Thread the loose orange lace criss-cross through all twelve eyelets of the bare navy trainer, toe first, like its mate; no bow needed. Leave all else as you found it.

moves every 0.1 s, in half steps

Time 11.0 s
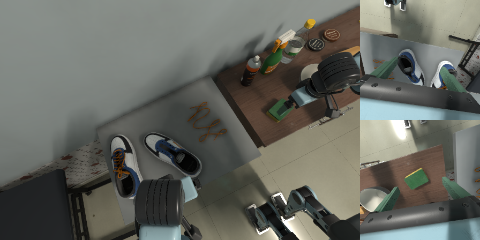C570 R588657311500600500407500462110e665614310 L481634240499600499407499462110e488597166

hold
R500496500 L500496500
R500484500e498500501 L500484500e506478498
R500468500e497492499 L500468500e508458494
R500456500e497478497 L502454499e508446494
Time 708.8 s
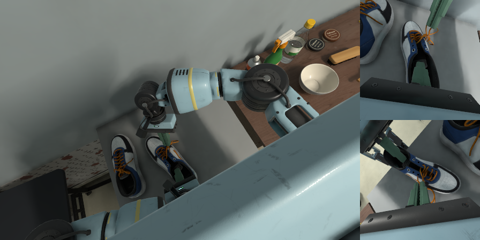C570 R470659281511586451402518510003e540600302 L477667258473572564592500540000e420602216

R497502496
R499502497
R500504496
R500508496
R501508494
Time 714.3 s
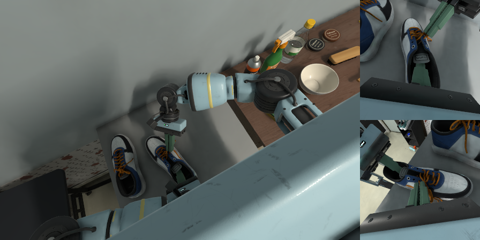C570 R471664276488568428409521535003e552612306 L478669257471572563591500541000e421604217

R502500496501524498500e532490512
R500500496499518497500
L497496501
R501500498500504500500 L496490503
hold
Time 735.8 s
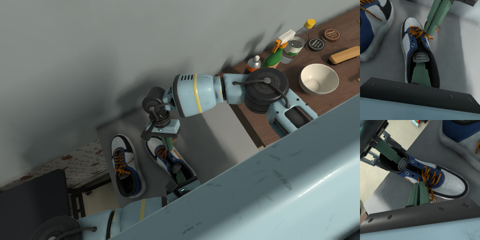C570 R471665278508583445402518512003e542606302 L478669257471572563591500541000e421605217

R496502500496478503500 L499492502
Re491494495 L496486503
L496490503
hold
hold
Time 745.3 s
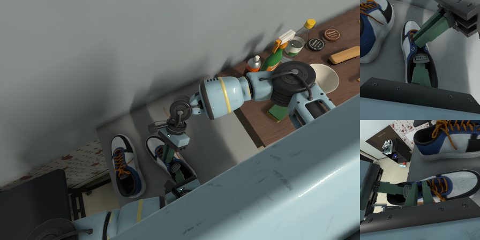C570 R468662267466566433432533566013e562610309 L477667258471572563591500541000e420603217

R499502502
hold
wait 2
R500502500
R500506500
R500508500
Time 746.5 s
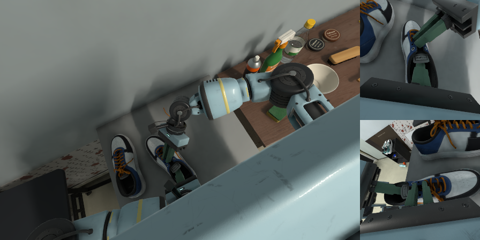C570 R468663267466566433432533566013e562611309 L477667258471572563591500541000e420603217

hold
R500500500 L500500500
hold
hold
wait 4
R498496499
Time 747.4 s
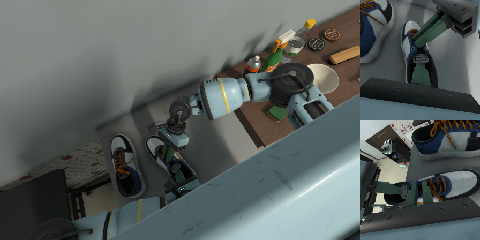C570 R468663267466566433433533566013e562611309 L477667258471572563591500541000e420603217

R498494499
R500494496
R503496495
R505496494
R505498494
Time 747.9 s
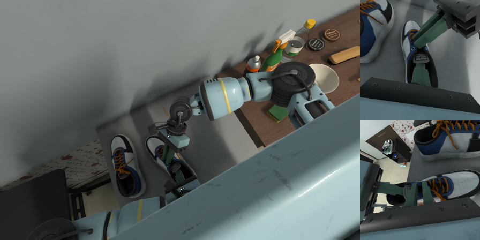C570 R468662266466566433433533566013e562610309 L477667258471572563591500541000e420603217

R505504496
R502506496
R501504498
hold
hold
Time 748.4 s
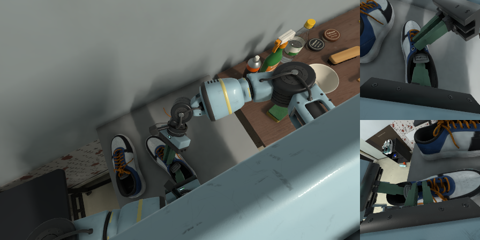C570 R469663265466566433433533566013e563611309 L477667258471572563591500541000e420603217

hold
hold
hold
R499502502
R495504504
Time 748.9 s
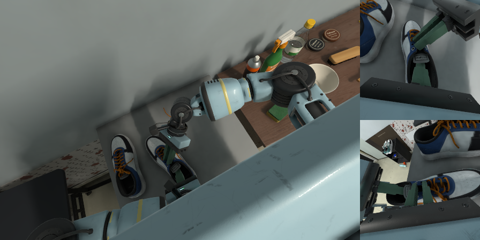C570 R469663265466566433433533566013e563611309 L477667258471572563591500541000e420603217

R495504506
R500500500
hold
hold
hold
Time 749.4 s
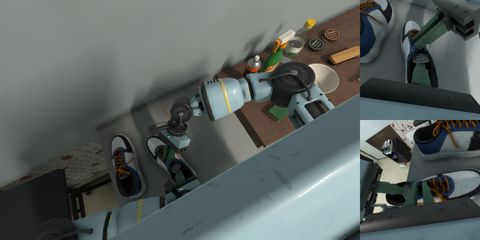C570 R469663266466566433433533566013e563611309 L477667258471572563591500541000e420603217

hold
hold
hold
R497502501
R495502504
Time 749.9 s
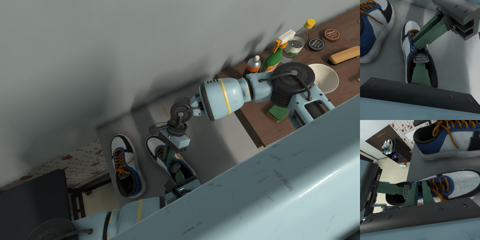C570 R469663266466566433433533566013e563611309 L477667258471572563591500541000e420603217

R495504506
R496504507
R498502504
R499500502
hold
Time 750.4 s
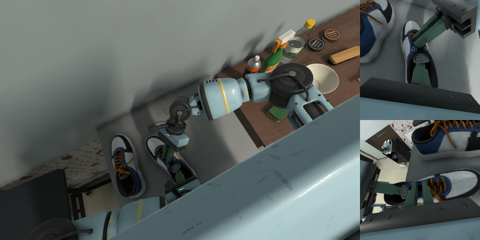C570 R468663267466566433433533566013e562612309 L477667258471572563591500541000e420603217

hold
hold
R500500500500500500496
R500502500 L500498500
hold
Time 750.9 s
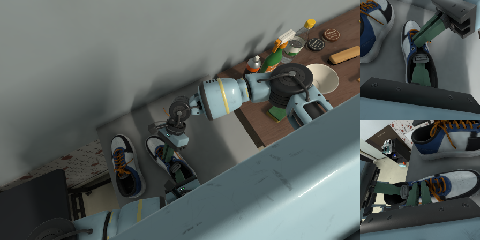C570 R468663267466566433433533566008e562612309 L477667258471572563591500541000e420603217

hold
R500502500500500500492
hold
hold
hold
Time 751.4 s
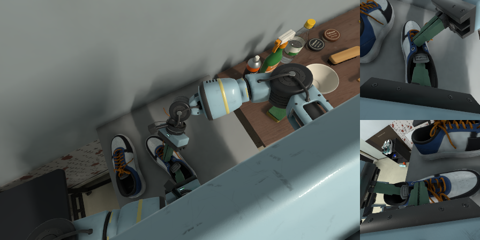C570 R468663267466566433432533566002e562612308 L477667258471572563591500541000e420603217

hold
hold
hold
hold
hold
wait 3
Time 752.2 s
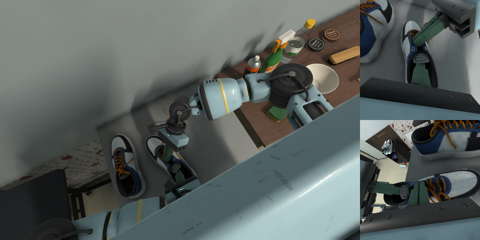C570 R468664267466566433432533566002e562612308 L477667258472572563591500541000e420603217

hold
hold
hold
hold
hold
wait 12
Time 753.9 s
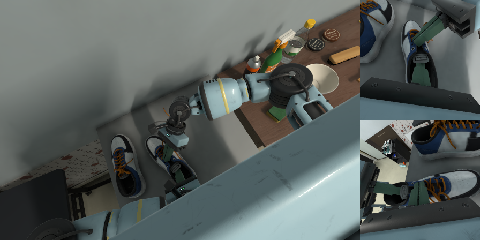C570 R468664267466566433433533566002e562612308 L477667258472572563591500541000e420603217

hold
hold
hold
hold
hold
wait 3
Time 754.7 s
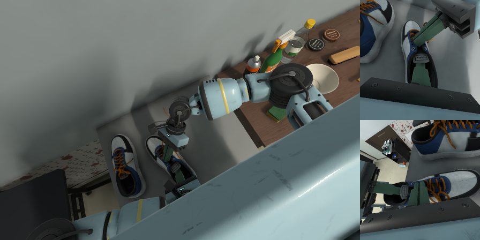C570 R468664267466566433433533566002e562612308 L477667258472572563591500541000e420603217

hold
hold
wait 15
R499498502489506508500 L504510497
R501494503479510519500 L505518496
R502492505474512525500 L505514496
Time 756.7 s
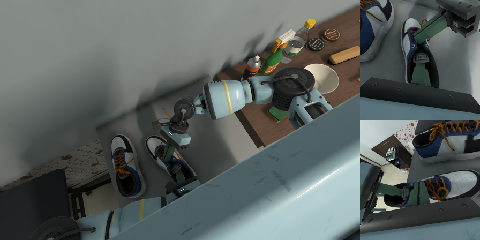C570 R468663267458556429433534566003e565616308 L478669257471572563591500541000e421604217

R500492504476512524500
R499496502486508515500
hold
hold
hold
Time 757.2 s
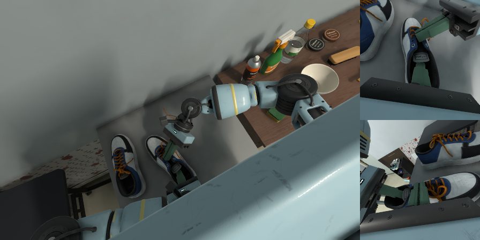C570 R467662268450545426433534566003e571623307 L478669257471572563591500541000e421605217

hold
R496496498497500501500 L509496491
R493494496 L515490483
R491492495 L514492487
R491490495503500499500
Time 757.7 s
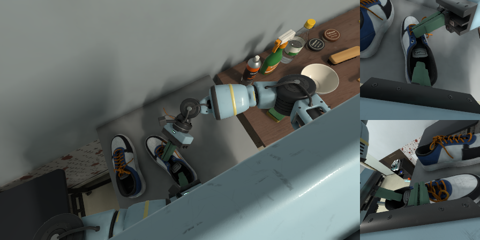C570 R466661267450544426433534566003e570623307 L480668255471572563591500541000e423605218

R490488497506498496500 L500500500
R492492498508496493500
R496494500
R498498499
hold
hold
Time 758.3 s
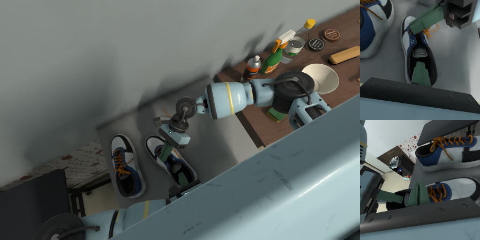C570 R465659267453549427433534566003e567620308 L480668255471572563591500541000e423605218

hold
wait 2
R501494498504500513500 L499476502
R500486496508498529500 L495452506500500500516
R501484494509498536500 L486436518497504501500
R503486495508498538500 L480434526496510500500
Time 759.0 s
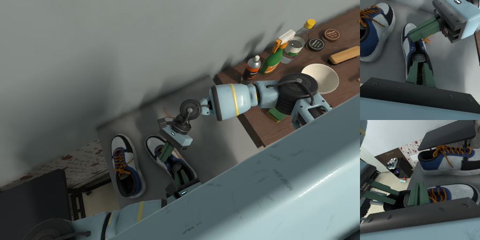C570 R465657266445543428428519566003e571623307 L479659256472572563592501540016e420599217

R503488495508498538500 L483446525493522501500
R504490493509496536500 L490466515488532501500
R506490492505490534500 L491476504487536500500
R511492492503484533500 L490480497487536500500
R512492490503482533500 L491484491487536500500
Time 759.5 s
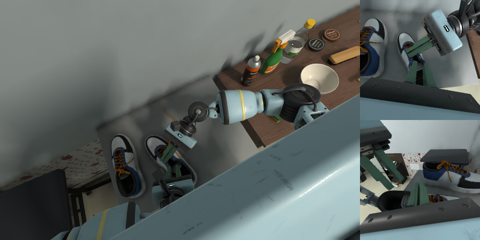C570 R467654264439528426422490561003e577633304 L476650259488579560599504514016e411587205

R512492490503482533500e499532484 L491486486487538500500
R513492489500478531500e491528486 L490488479487538500500
R515494488497474528500e482526486 L490490475484536501500
R515492488498472526500e476524485 L492492471484536501500
R514490489498474526500e474520484 L493492470487536500500
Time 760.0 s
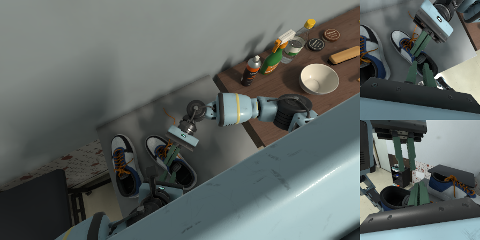C570 R470652262448513416417469546003e575641300 L474647255505586551598504483016e403581191

R515492488498474526500e472516485 L493498474487536500500
R518494487498474526500e471514487 L494500481487538500500
R519492485497474528500e474514489 L494500490491538500500
R523492482499474529500 L494498495497538496500
R526490475501476530500 L492498494503538495500e489508469
